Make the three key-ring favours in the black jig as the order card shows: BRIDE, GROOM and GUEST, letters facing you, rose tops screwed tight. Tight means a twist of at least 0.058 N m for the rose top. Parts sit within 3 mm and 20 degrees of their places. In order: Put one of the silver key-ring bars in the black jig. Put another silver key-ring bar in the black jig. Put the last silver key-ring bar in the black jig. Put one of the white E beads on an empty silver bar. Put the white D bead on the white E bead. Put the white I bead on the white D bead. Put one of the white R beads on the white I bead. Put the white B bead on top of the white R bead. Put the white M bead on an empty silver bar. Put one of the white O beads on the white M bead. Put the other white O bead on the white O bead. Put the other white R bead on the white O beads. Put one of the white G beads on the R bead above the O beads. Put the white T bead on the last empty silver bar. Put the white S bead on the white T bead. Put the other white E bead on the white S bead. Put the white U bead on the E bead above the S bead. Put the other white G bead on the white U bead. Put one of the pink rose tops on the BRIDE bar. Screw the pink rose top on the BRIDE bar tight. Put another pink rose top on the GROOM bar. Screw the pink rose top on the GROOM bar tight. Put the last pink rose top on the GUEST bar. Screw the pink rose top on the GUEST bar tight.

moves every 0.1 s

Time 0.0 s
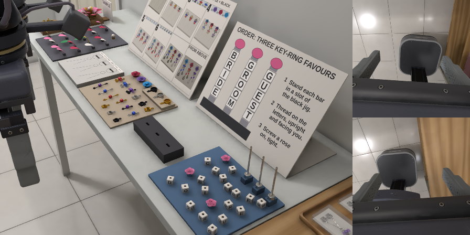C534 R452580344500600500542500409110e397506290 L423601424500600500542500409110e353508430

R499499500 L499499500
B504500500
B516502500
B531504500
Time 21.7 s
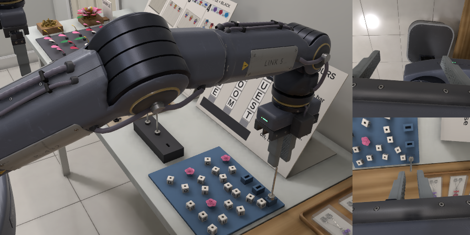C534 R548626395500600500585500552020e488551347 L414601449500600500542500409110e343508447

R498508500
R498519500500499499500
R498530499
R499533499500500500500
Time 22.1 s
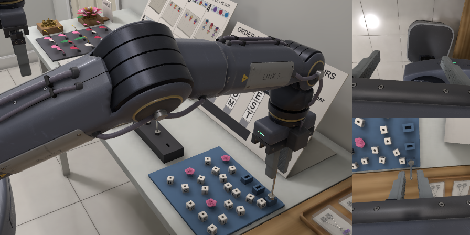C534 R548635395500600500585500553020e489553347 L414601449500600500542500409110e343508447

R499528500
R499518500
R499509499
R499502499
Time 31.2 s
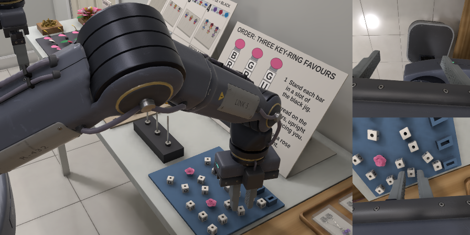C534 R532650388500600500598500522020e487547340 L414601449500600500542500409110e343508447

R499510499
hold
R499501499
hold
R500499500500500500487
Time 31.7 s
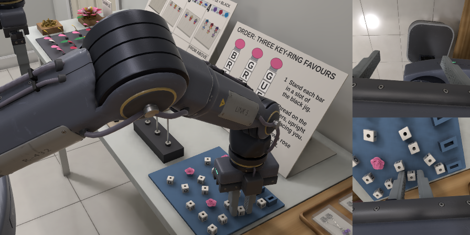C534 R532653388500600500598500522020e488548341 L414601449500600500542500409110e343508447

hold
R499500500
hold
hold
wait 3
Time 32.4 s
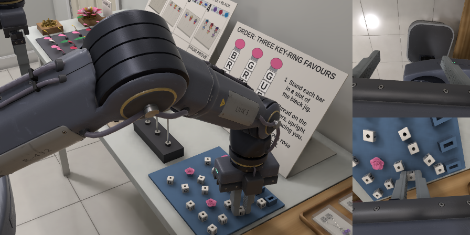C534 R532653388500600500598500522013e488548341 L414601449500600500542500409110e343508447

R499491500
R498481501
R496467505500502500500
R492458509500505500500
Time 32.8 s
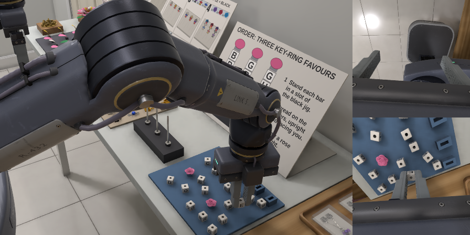C534 R531645389500600500598500520013e486544340 L414601449500600500542500409110e343508447

R486456518500509500500e487479503
R481461525500512500500
R477472532499515501500
R473480537500518501500
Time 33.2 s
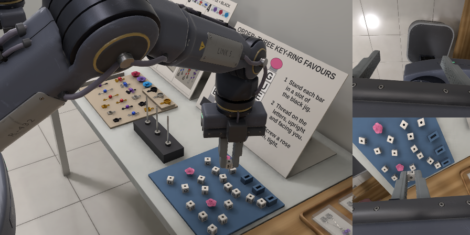C534 R524629399500600500600500503013e480535344 L414601449500600500542500409110e343508447

R471488539500519500500
R470492540500520500500
R470496540500520500500
R470496541500520500500
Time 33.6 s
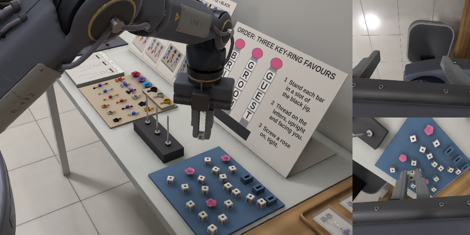C534 R513625414500600499597500477013e474533356 L414601449500600500542500409110e343508447

R470495541501519500500
R470496540501519500500
R470496541500520500500
R470496541500521500500
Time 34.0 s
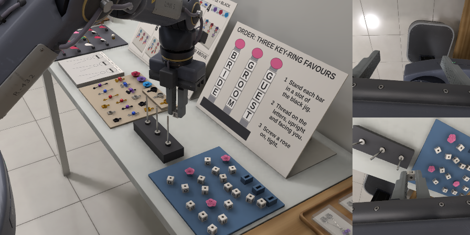C534 R500624432500600500586500450013e468533370 L414601449500600500542500409110e343508447

R471496540501520500500
R471496540501520500500
R472496537500518500500
R475496532500516500500
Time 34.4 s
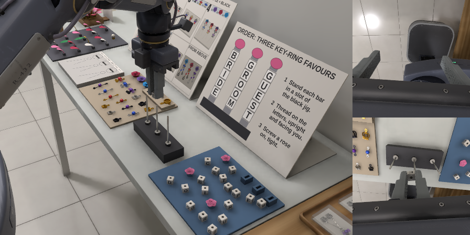C534 R486622452500600500565500424013e460537383 L414601449500600500542500409110e343508447

R483497523500512500500
R490498513501507500500
R495499505
hold
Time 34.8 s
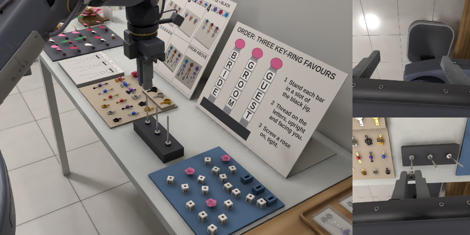C534 R481621459500600500555500417013e456539388 L414601449500600500542500409110e343508447

R499499499500500500500
R500499499
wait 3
R500499498
hold
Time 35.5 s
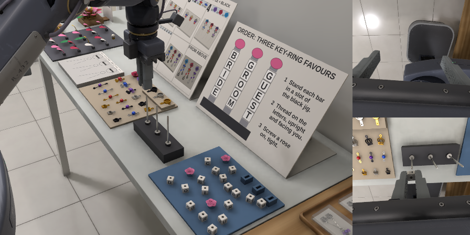C534 R481621460500600500555500417013e456539388 L414601449500600500542500409110e343508447

hold
hold
R500505498
R501511498
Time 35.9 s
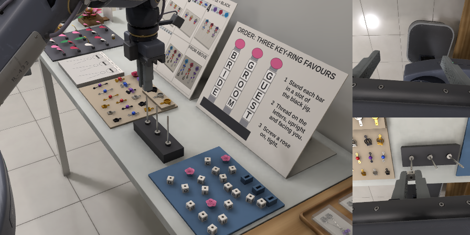C534 R481623459500600500555500417013e457540389 L414601449500600500542500409110e343508447

R501512498
R500511499
R499515499
R499519498
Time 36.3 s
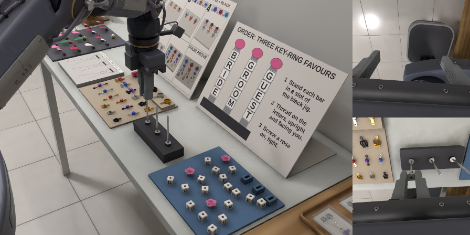C534 R481630459500600500555500417013e457542390 L414601449500600500542500409110e343508447

R500525498
R500530499
R500529499
R500524499
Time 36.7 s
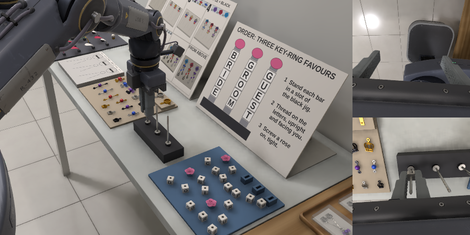C534 R481642459500600500555500417013e459547392 L414601449500600500542500409110e343508447

R500515499
R499509499500500499514e503506501
R499503499500500499507
hold
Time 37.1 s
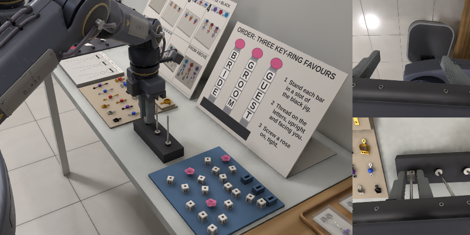C534 R481646459500600500555499417027e460550393 L414601449500600500542500409110e343508447

hold
hold
hold
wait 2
R500491499
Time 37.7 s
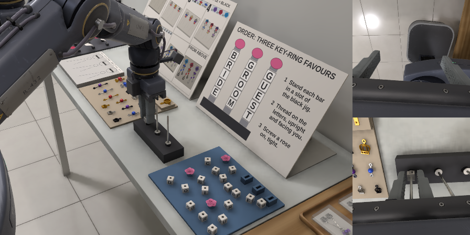C534 R481645459500600500555499417020e460550393 L414601449500600500542500409110e343508447

R500480499
R499466499
R499455498
R499449498
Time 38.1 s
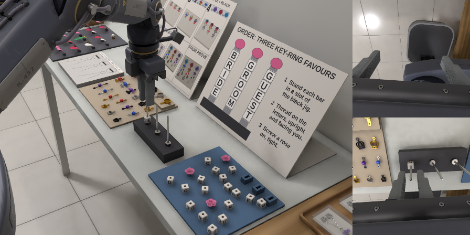C534 R481632459501600500555500417020e458543390 L414601449500600500542500409110e343508447

R500451496500499501500
R505467481500493501500
R511488464500485500500
R514500453500481500500
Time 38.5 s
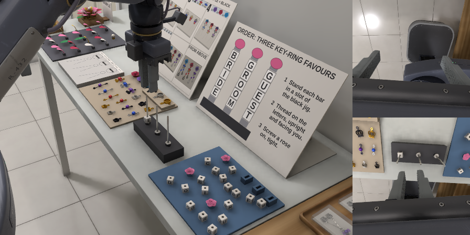C534 R484619449500600500567500426020e459534381 L414601449500600500542500409110e343508447

R514506450500480500500
R514508451500480500500
R514510451499479500500
R514514452499480500500
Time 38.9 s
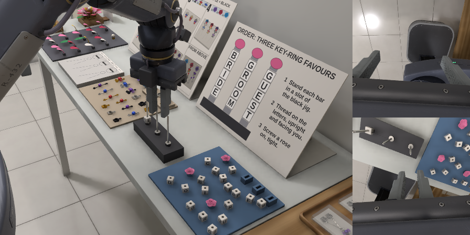C534 R491623428500600500586500450020e465527365 L414601449500600500542500409110e343508447

R513520455500482500500
R512528459500483500500
R509534466500486500500
R506539476500490500500
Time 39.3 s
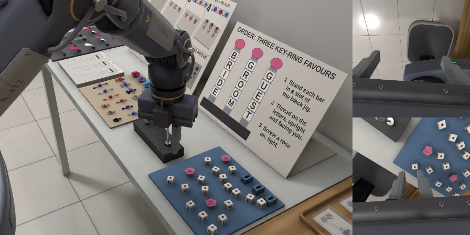C534 R495634413500600500595500469020e471528355 L414601449500600500542500409110e343508447

R503536486500495500500
R501527493500498500500e512515503
R500517497500499500500
R500508498
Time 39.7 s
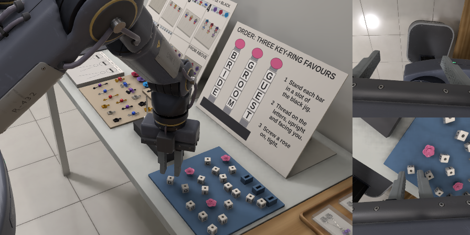C534 R496647410500600500597500475020e475534356 L414601449500600500542500409110e343508447

hold
hold
R499499500
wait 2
R499499500
hold
R499499500
hold
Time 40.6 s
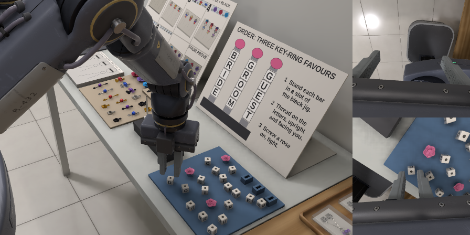C534 R496647410500600500597500475020e476534357 L414601449500600500542500409110e343508447

hold
R500506500
R500513500
R500514500
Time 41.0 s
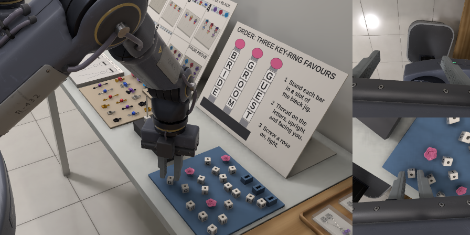C534 R496651410499600500597501475020e476536358 L414601449500600500542500409110e343508447

R499511499
R499505499
hold
hold
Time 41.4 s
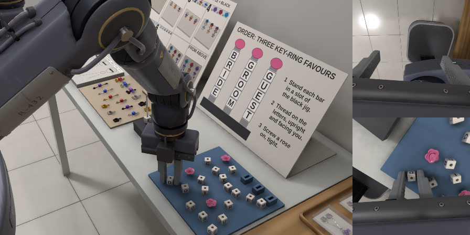C534 R496653410500600500597500475020e477538359 L414601449500600500542500409110e343508447

R500500499500500499487
hold
R499500499500500500500
hold
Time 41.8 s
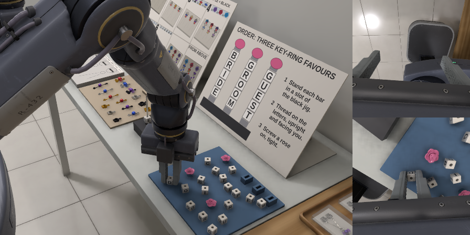C534 R496653410500600500597500474016e477537359 L414601449500600500542500409110e343508447

hold
hold
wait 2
R499491500
R499481501500501500500
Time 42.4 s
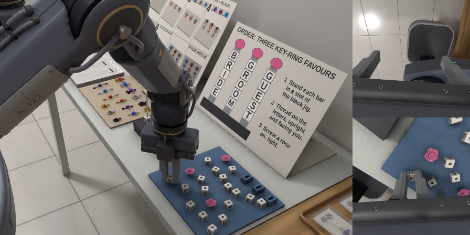C534 R496651410500600500597500474014e477537359 L414601449500600500542500409110e343508447

R498468505500502500500
R497459510500504500500
R494457518500508500500
R491460526500511500500
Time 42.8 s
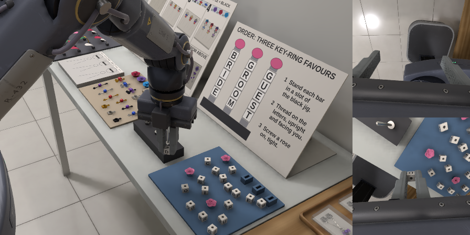C534 R494634416500600500594500466014e471529357 L414601449500600500542500409110e343508447

R488469534499514500500
R487476541500518500500
R486485543500519500500
R485489546500520500500
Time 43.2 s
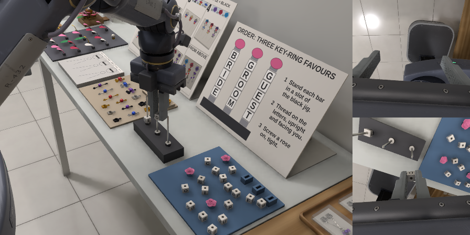C534 R489625434500600499582500442014e465529367 L414601449500600500542500409110e343508447

R485493547500520500500
R485494546501519500500
R486494542501518500500
R489495535501515499500
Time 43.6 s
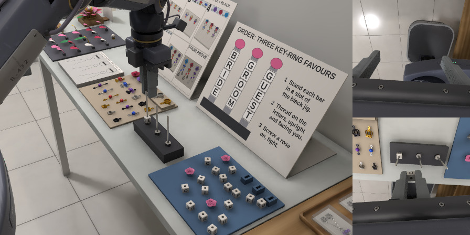C534 R483622452500600499565500424014e459536383 L414601449500600500542500409110e343508447

R492496525501511499500
R494497515501507500500
hold
R499500501
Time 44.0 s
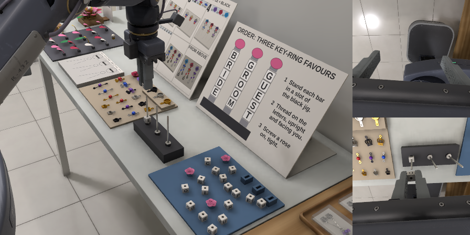C534 R481621459500600500555500417014e456539389 L414601449500600500542500409110e343508447

R500499499500500500500
hold
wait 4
R500500498
hold
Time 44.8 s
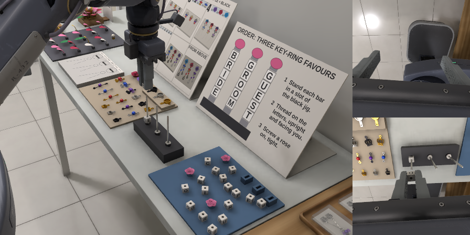C534 R481622459500600500555500417014e456540389 L414601449500600500542500409110e343508447

R500499498
hold
hold
R499505499
R499511499
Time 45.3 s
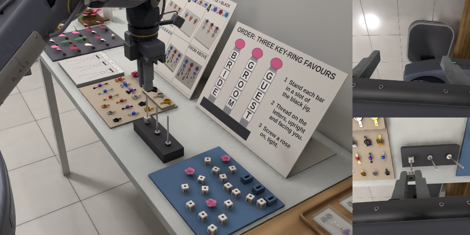C534 R481623459500600500555500417014e456540389 L414601449500600500542500409110e343508447

R500514498
R500513498
R500517499
R499523499
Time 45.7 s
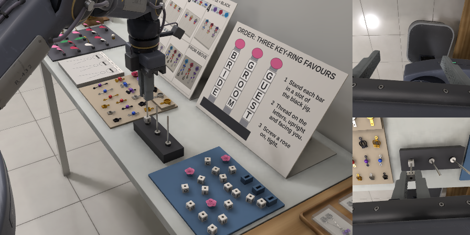C534 R481629459500600500555500417014e457542390 L414601449500600500542500409110e343508447

R500528499
R500528498
R500522498
R499513499501500500514
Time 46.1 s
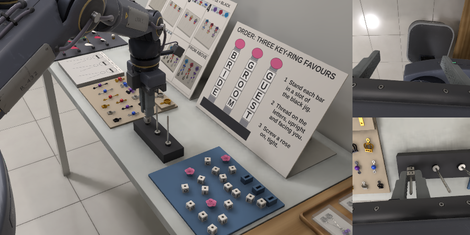C534 R481641459500600500555500416014e459547393 L414601449500600500542500409110e343508447

R499505499500500500507
R499501499
hold
hold
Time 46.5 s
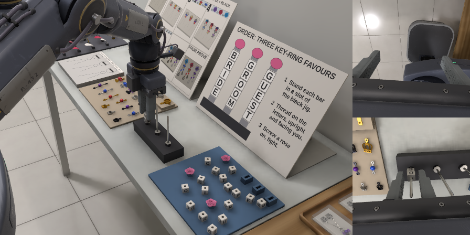C534 R481642459500600499555500416020e459548393 L414601449500600500542500409110e343508447

hold
R500499499
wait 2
R499490499
R499478499
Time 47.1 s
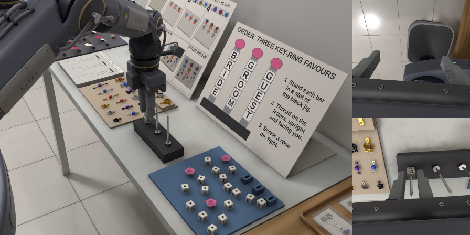C534 R481640459500600500555500416021e459548393 L414601449500600500542500409110e343508447

R499463499
R501455497501499500500e499481487
R507460487501495500500
R514473475500490500500
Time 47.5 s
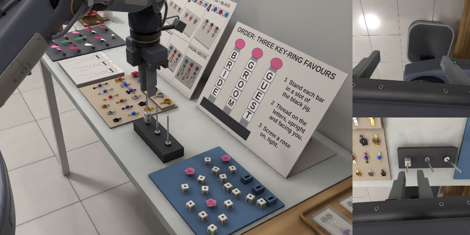C534 R482625457500600501558500418021e458539387 L414601449500600500542500409110e343508447

R520489463499484500500
R524501456500481500500
R526505453500480500500
R526506454500479500500
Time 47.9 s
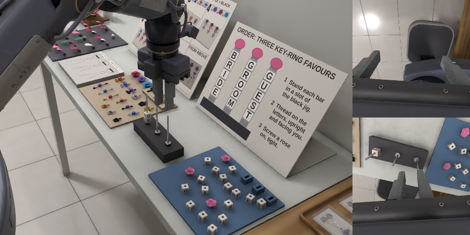C534 R494623438500600500580500440021e465533373 L414601449500600500542500409110e343508447

R526506454500479500500
R526507453500479500500
R525509454500480500500
R526513454499480499500
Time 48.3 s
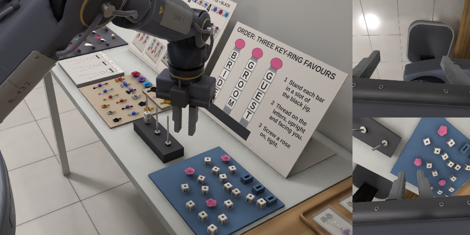C534 R505628418500600501594500467021e472531359 L414601449500600500542500409110e343508447

R524519458500481499500
R521526463500483500500
R515533471499487500500
R510535481500492500500
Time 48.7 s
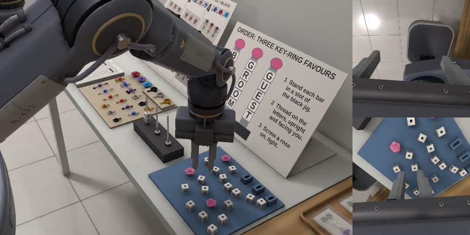C534 R513638405500600500599500488021e478535350 L414601449500600500542500409110e343508447

R505528489500496500500
R501517496
R500508499
hold
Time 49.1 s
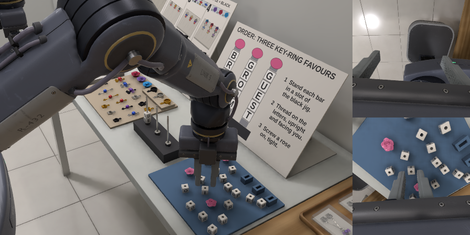C534 R515647402500600500600500491021e481540350 L414601449500600500542500409110e343508447

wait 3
R499499500
R498499500
hold
R499499500
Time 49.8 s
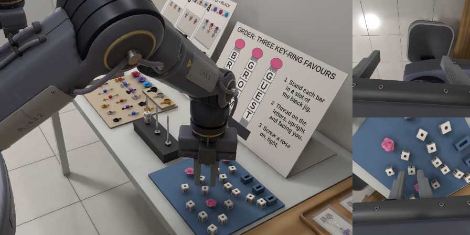C534 R515647402500600500600500491021e481539350 L414601449500600500542500409110e343508447

hold
hold
R500506499
R500513499e506510501
R500514499
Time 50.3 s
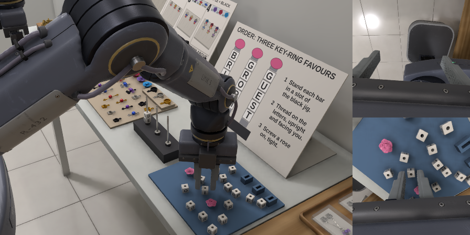C534 R515651402500600500600500491021e482541351 L414601449500600500542500409110e343508447

R499511500
R499505500
hold
hold
R499499500500499500487
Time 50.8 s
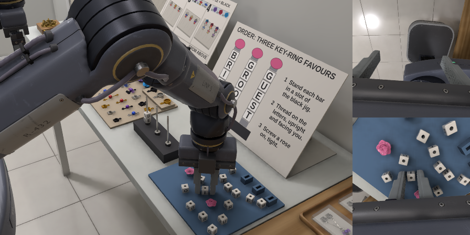C534 R515653402500600500600500491021e483543351 L414601449500600500542500409110e343508447

hold
R500500499
R500500499
hold
